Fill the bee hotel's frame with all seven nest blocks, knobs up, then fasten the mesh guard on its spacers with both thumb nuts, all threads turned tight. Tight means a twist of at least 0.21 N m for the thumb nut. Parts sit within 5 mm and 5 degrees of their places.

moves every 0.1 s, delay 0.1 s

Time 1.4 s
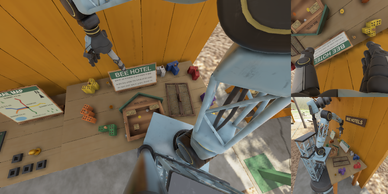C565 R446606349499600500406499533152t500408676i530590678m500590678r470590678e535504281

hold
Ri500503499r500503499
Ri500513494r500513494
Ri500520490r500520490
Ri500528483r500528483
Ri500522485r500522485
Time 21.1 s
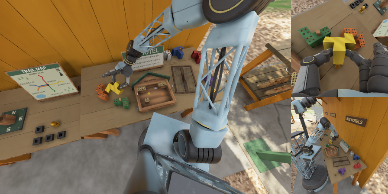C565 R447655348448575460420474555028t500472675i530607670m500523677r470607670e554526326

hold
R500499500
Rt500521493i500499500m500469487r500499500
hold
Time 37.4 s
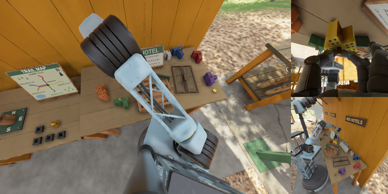C565 R452645369539583460573499569009t500482674i530596676m500514676r470595676e480545304

R537490485500519500500
R537490484500518500500
R539490484500518499500
R539490483499519499500
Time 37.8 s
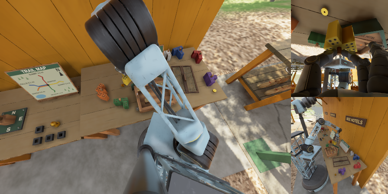C565 R468641363526583451589499545009t500482674i530596676m500514676r470595676e490533301

R540491483500519500500e523478488
R540492482500518500500
R540494481500518500500
R540496482500518499500
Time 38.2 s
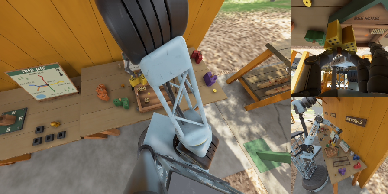C565 R487637355509583445599499515009t500482674i530596676m500514676r470595676e504521295

R540501483500518499500
R539508482500518500500
R532518485500515500500
R521526490500510499500
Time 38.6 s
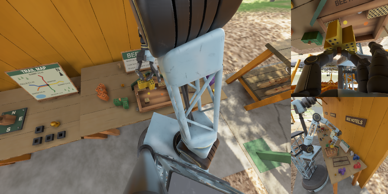C565 R501638348496583444600499491009t500482674i530596676m500514676r470595676e512515292

R509523495
R503511499500501499500
R501501500500500500500
hold
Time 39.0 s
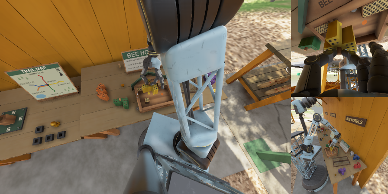C565 R507647345491583444598498482009t500482674i530596676m500514676r470595676e512516294

hold
R500501500
R501505499
R501508499500501501500
